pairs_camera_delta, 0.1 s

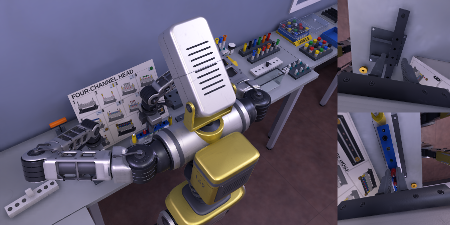R -82 68 1367, -4 65 76, 56 64 -52, 12. L -303 194 1331, -3 65 76, -56 -64 52, 38. Base. Camera 1216, 3 -65 -76

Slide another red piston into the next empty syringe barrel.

R: position x=+1 y=+6 z=+8 rotation rx=+0.0 ry=+0.2 rz=-0.2 grip=-12 | L: position x=-1 y=+0 z=+1 rotation rx=-0.1 ry=+0.1 rz=-0.1 | base forward=+0 left=+0 turn_left=+0.0
